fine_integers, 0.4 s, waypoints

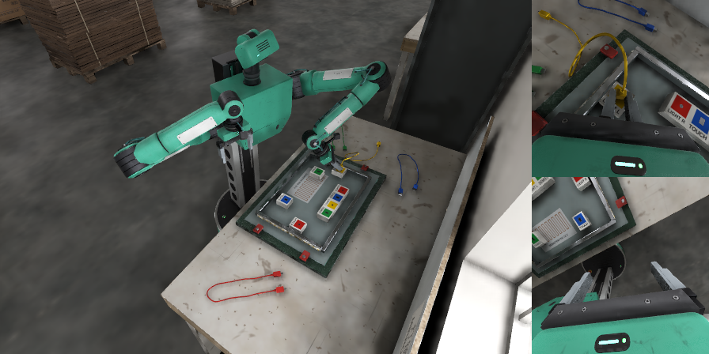R 333 -278 299, 0 0 -100, 0 -100 0, 110. L 470 180 49, 47 50 -73, 73 -68 0, 17. Base. Camera 1093 -696 1053, -56 41 -72, 61 79 -3
33329,-27798,29873,31413,-2,-32,11000,47025,17964,4941,-24551,-10694,-9729,1678,0,0,0

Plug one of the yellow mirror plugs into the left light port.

33327,-27804,29848,31398,-2,-29,11000,47018,17921,4980,-24547,-10691,-9719,3778,-1,11,-2
